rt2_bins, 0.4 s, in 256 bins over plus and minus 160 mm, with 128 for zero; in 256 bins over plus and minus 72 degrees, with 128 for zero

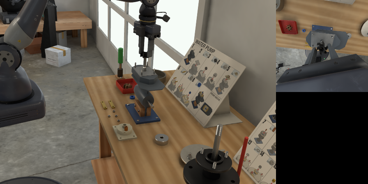R 567 -170 287, -1 0 -100, 20 -98 0, 40. Base. Camera -101 -1210 700, 47 77 -43, 86 -51 4

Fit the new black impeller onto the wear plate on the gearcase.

0 128 128 107 128 128 128 164 128 128 128
